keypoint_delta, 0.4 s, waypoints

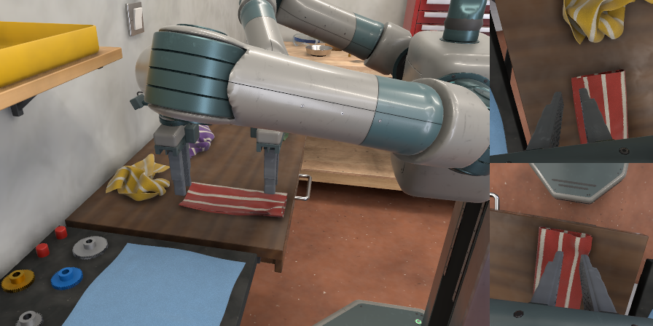R 62 447 790, 1 100 9, -20 9 -98, 26. L -138 452 792, 2 99 10, 21 -11 97, 26. Base. Camera 1333, 0 45 89, 100 -1 0

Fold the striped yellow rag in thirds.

R461464655498505481498497481 L484482475500499500499499500 B500500500
